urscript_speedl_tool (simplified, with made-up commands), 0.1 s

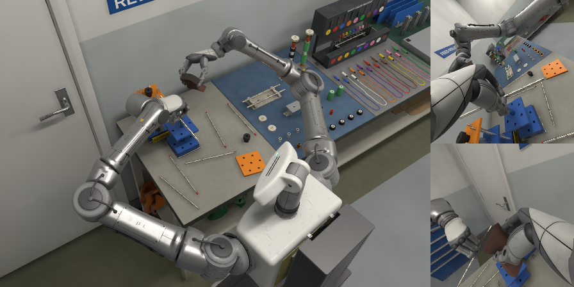R -85 1026 1127, -27 58 -77, -94 -1 33, 36, tips 13 20 135, 25 73 136, 7 71 136, -11 74 132. L -124 1100 1005, 8 96 26, -76 23 -61, 0, tips 18 -42 121, 20 -59 122, 7 -49 68, -11 -47 60. Base. Camera 1362, 1 78 63, 100 -1 0

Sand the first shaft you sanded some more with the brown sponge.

right: speedl(in_tool([0.035, -0.002, -0.003, 0.00, 0.06, 0.00]), a=5)
right: rq_move(202)
right: set_thumb([0.000, 0.000, 0.000])
right: set_index([0.000, 0.000, 0.000])
right: set_middle([0.000, 0.000, 0.000])
right: set_ring([0.000, 0.000, 0.000])
left: speedl(in_tool([0.000, 0.000, 0.000, 0.03, -0.01, 1.60]), a=5)
left: rq_move(255)
left: set_thumb([0.000, 0.000, 0.000])
left: set_index([0.000, 0.000, 0.000])
left: set_middle([0.000, 0.000, 0.000])
left: set_ring([0.000, 0.000, 0.000])
set_base([0.000, 0.000, 0.00])
